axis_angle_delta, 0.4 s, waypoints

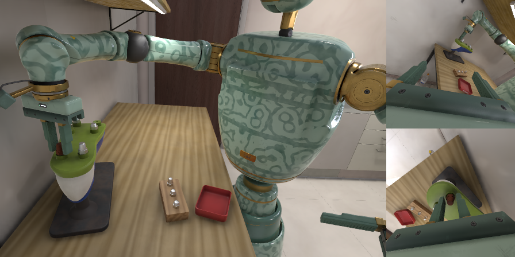R 639 -233 223, 1 0 -100, 46 -89 0, 27. L 457 302 202, 39 -91 -15, -81 -42 40, 110. Base. Camera 780 278 497, -70 -59 -41, -67 74 8

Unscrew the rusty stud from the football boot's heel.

right position: 0.0 0.0 0.0; rotation: 0.00 0.00 -1.00 49.5
left position: 0.0 0.0 0.0
base: 0.0 0.0 0.0
